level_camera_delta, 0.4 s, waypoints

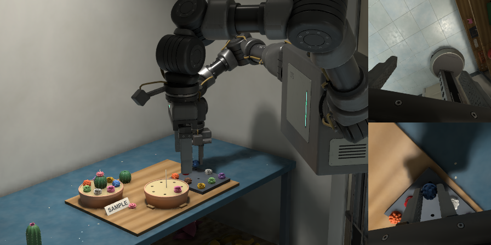R 26 838 2109, 0 100 -1, 97 0 25, 27. L -11 446 1152, 0 100 0, -11 0 99, 110. Camera 897, -1 31 95, 100 2 0

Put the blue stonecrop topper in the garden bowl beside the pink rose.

R472438374500500500496 L500500499500500500500
